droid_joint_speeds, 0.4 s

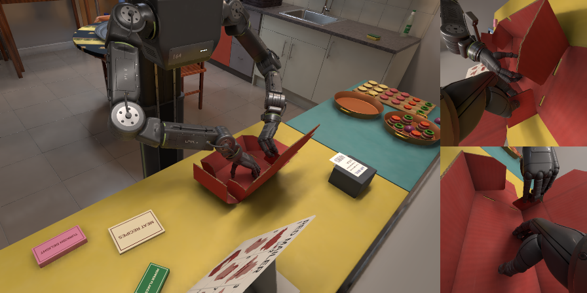R joints 46 30 -83 93 48 -40 5, 442 -5 14, 0 0 -100, 47 88 0, 65, tips 12 2 105, 17 81 105, 3 80 104, -11 82 103, -23 81 90. L joints 17 45 -48 110 47 -36 -59, 462 116 63, 62 1 -79, 0 100 1, 0, tips 12 -36 102, 18 -46 106, 1 -43 105, -6 -23 92, -23 -40 92. Torso joints 805. Base. Camera 915 -619 718, -56 57 -61, 66 74 8

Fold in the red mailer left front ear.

[0.00, 0.00, 0.00, 0.00, 0.00, 0.00, 0.00, 0.14, 0.000, 0.000, 0.000, 0.000, 0.000, 0.000, 0.000, 0.000, 0.000, 0.000, 0.000, 0.000, 0.000, 0.000, 0.000, -0.01, 0.00, 0.01, 0.02, -0.02, -0.02, 0.03, 1.00, 0.001, 0.002, 0.003, 0.000, 0.000, 0.000, 0.000, 0.000, 0.000, -0.001, -0.004, 0.002, 0.000, 0.000, 0.000, 0.000, 0.000, 0.000, 0.000]
